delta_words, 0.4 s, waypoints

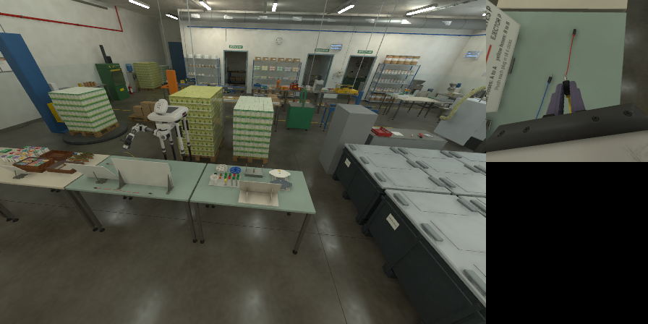R -1491 1132 1880, -55 82 -14, -25 0 97, 13. Base. Camera 1331, 2 55 83, 100 -3 0

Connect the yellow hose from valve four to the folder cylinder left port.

R right 90 up 43 near 93 ccw 25 close 13 B500500500
